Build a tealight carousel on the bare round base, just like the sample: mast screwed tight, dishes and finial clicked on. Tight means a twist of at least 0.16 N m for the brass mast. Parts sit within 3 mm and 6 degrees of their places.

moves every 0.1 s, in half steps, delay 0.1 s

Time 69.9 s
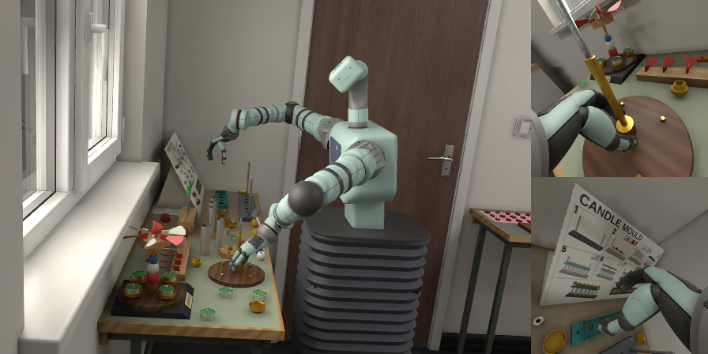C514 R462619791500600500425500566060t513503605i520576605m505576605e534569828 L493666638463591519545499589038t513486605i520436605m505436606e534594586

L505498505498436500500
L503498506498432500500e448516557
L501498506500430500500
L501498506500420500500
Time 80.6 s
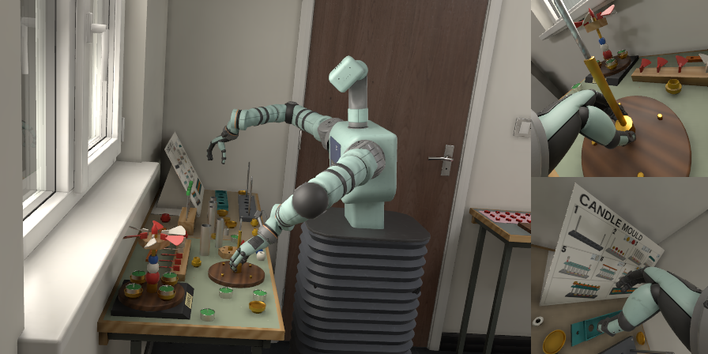C514 R461619791500600500425500566060t513503605i520576605m505576605e534569828 L493666639465591523555500583024t514481605i521445605m505444606e537595584

Lt500501500i500497500m500497500
Lt500504499i500494500m500494500
Lt499505499i500493500m500493500
hold
Lt499501500
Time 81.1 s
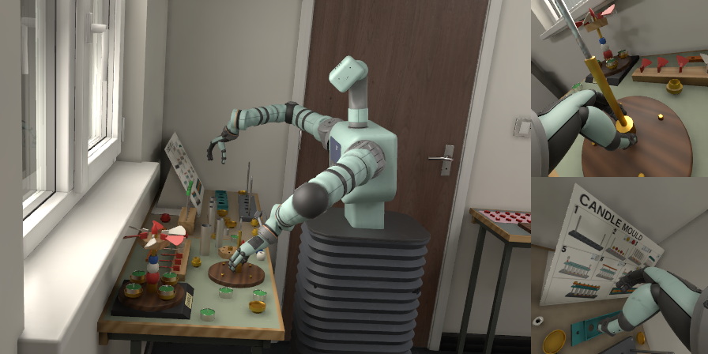C514 R461619791500600500425500566060t513503605i520576605m505576605e534569828 L493666638465591523555500583034t514485604i521439605m505439606e537595584

Li499499500
hold
L502498500500498500500
L502498500500492500500
L502496502500484500500
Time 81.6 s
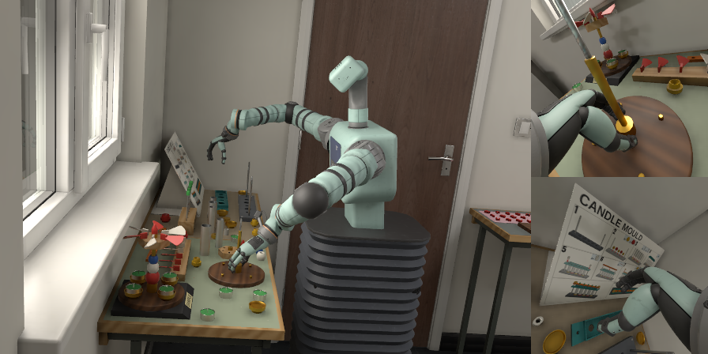C514 R462619791500600500425500566060t513503605i520576605m505576605e534569828 L493666638465591523555500584038t513486604i520436605m505436606e537595584

L502496502500474500500
L502498502500468500500
L502498502500464500500
L502496502500462500500
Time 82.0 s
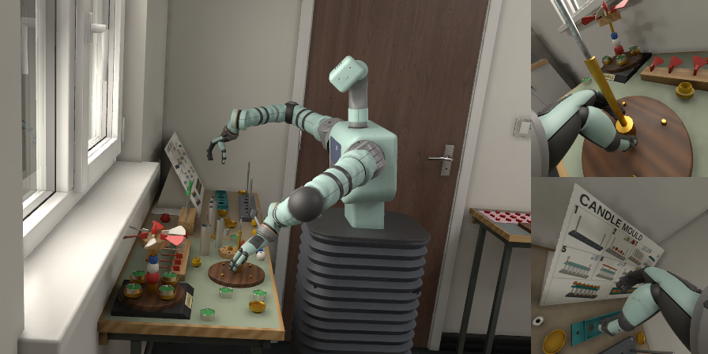C514 R461619791500600500425500566060t513503605i520576605m505576605e534569828 L493666638461591517538500592038t513486604i520436605m505436606e534599587

L503496504500462500500
L505498503500462500500
L502498502500462500500
L502498502500462500500
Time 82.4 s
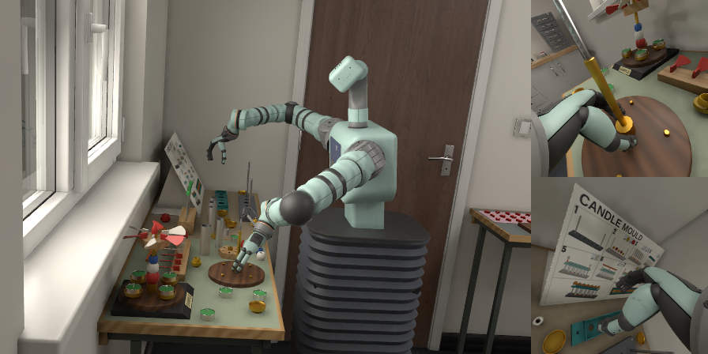C514 R461619791500600500425500566060t513503605i520576605m505576605e534569828 L494666639458591506513499599038t513486604i520436605m505436606e529603593

L502498502500462500500e456472540
L502496502500462500500
L502496502500462500500
L502498502500462498500
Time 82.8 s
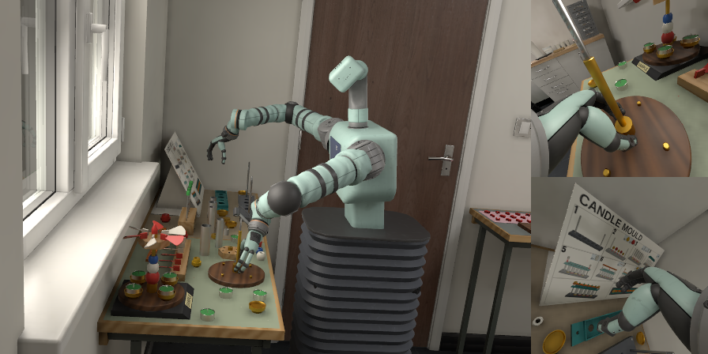C514 R461619791500600500425500566060t513503605i520576605m505576605e534569828 L494666639458591492481499598038t513486604i520436605m505436606e521599601

L502498502500462498500
L502496502500462500500
L502496502500464500500
L500498502500464500500
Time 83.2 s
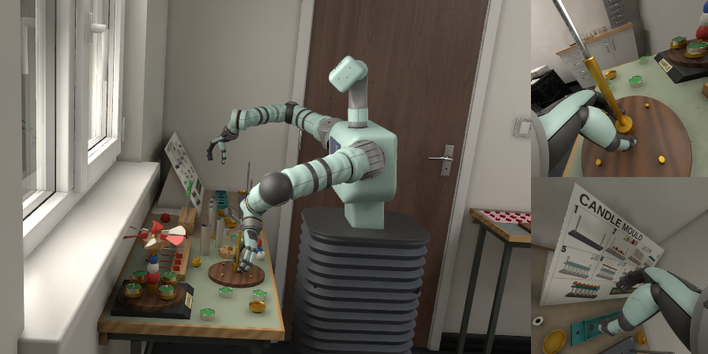C514 R461619791500600500425500566060t513503605i520576605m505576605e534569828 L494666639463591480453500588038t513486604i520436605m505436606e516595607

L500498502500462500500
L500496502500462500500
L500496500500464500500
R501496496t500503500i500497500m500497500 L500498500502464500500
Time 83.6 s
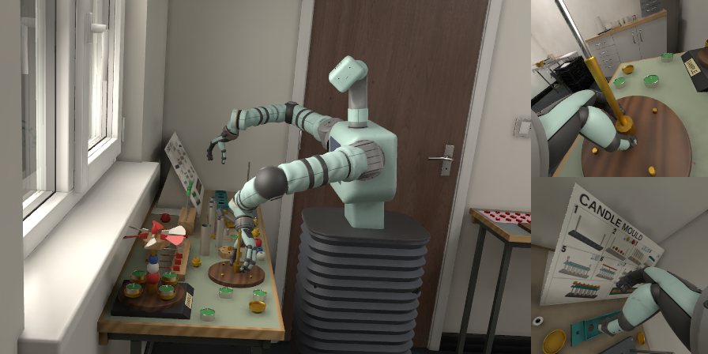C514 R461619791500600500425500566060t513503605i520576605m505576605e534569828 L494666639470591470429500571038t513486604i520436605m505436606e513592612

R499492480t500505500i500494500m500495500 L500498500502462500500
R493490459502498500500m500495500 L500498500500462500500
R489490433502492502500t500505500i500494500m500495500 L500498500500464500500
R488490411500484502500t500504500i500495500m500495500 L500498500500464500500
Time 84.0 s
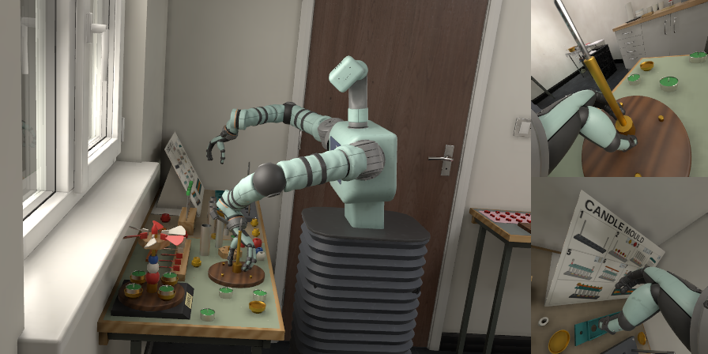C514 R461618787500600500425500566052t513507605i520571605m505572605e531570826 L494666640480591463412500547038t513486604i520436605m505436606e511591614

R494490398502476502500t500504500i500495500m500495500 L500498500500462500500
R499494393503470504500t500504500i500495500m500495500 L500496498500462500500
R505498392501466504500t500504500i500495500m500495500 L500496498502464500500
R509502395501464504500t500504500i500495500m500495500 L500498500500464500500
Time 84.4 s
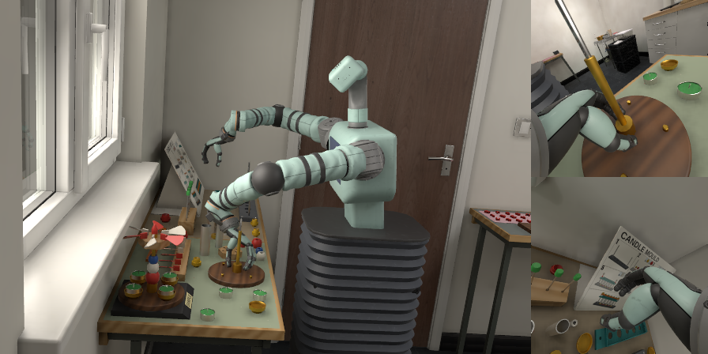C514 R458617769498600502416498555043t513511605i520566605m505566605e519573817 L494666640490591459403500523038t513486604i520436605m505436606e511590615

R513506403501462504500t500504500i500495500m500495500 L502498500500462500500
R516508408501462504500t500504500i500496500m500495500 L500496500500462502500
R518510412501462506500t500504500i500496500m500495500 L500496500500464500500
R521512416501462506500t500505500i500496500m500495500 L500498498500464500500
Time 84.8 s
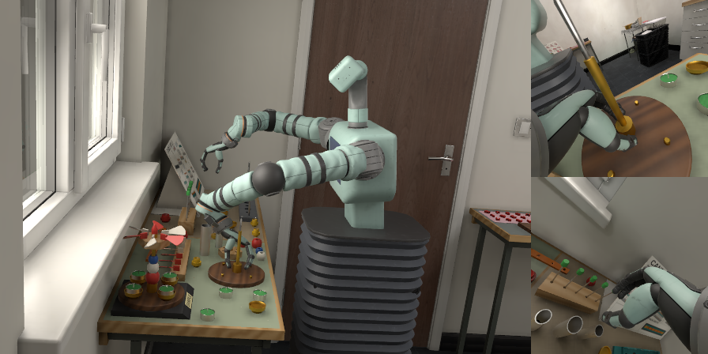C514 R460618746495600502404495529032t513515605i520560605m505560605e511577808 L494666640503591458400500494038t513486604i520436605m505436606e511590614

R522512422499464504500t500505500i500496500m500495500 L500498498500462500500
R522514423499464504500t500505500i500495500m500495500 L500498500500462500500
R524514425499462504500t500505500i500495500m500495500 L500496500500464502500
R527516429499462504500t500505500i500495500m500494500 L500496500500464502500
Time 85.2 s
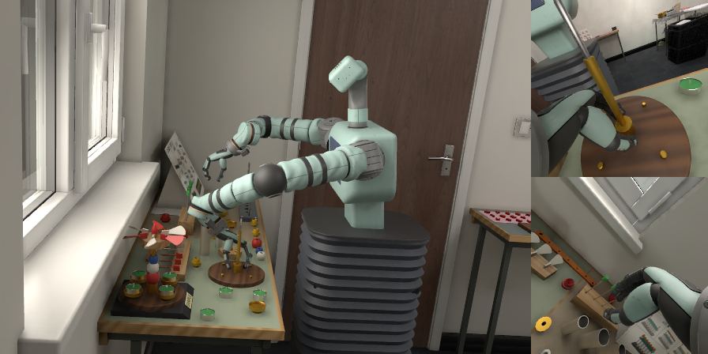C514 R465622725490600501400490497020t513521605i520554605m505554606e506583800 L493666640516590461407500463038t513486604i520436605m505436606e512591612

R527516431499462504500t500505500i500495500 L500498498502462500500
R527518431499462504500t500505500 L500498498502462500500
R528520433497462505500t500505500 L500496498500464500500
R530520432497462505500t500504499i500498499m500498499 L500496498500462500500
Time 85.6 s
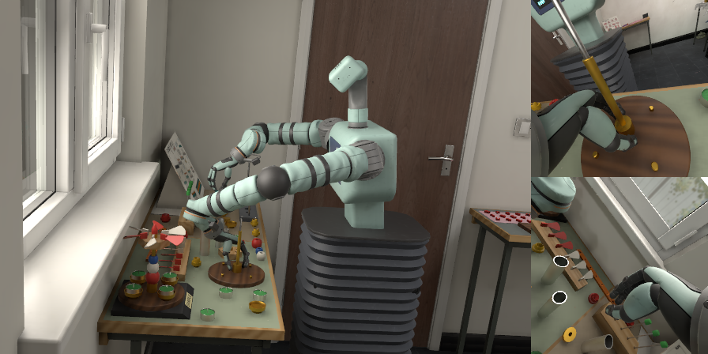C514 R470626709488599497406487468009t513527605i520548605m505548606e503590793 L493666640527591467422500437038t513486604i520436605m505436606e515591608

R532520434496464503500t501513496i499493498m500494497 L500498500500462500500e517516477
R534522434496464503500t500502500i501500500m500501500 L500498500500464500500
R534524434497462505500t499499501i500502501m500502501 L502498498500464500500e524522474
R536526435497462505500 L502496498500462500500
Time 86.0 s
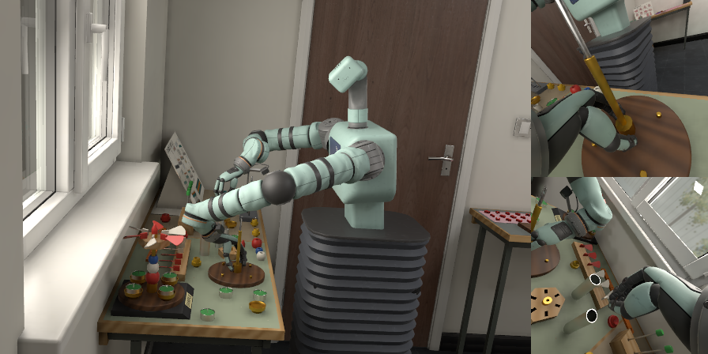C514 R476631695487599492417485446000t514535603i519544604m505544604e502596786 L493666640534591475440500420038t513486604i520436605m505436606e518593602

R538528435496462503500 L502496498500462500500
R540530433494462501500t500499500 L500496498500462500500e526512473
R542534432494464501500 L500498500500462500500
R543536430494464503500 L502498500500464500500
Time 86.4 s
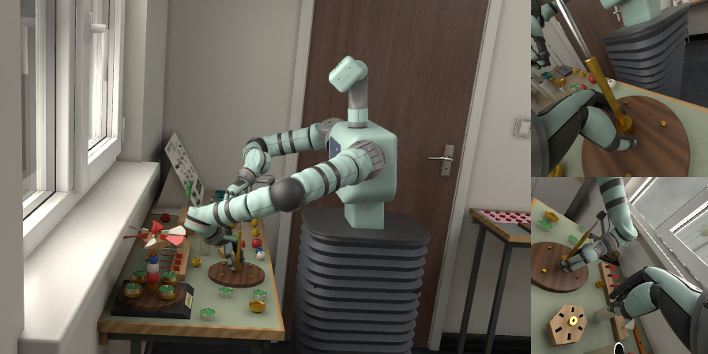C514 R484638680487598486437481425003t513532605i520547605m505547605e502602777 L493666639540590486466500406038t513486604i520436605m505436606e524596596

R549540429496462503500 L502496498500464502500
R553544429496462501500 L502496498500462502500
R555548428494466501500 L502498500502462500500
R556554430494470501500 L502498500502462500500
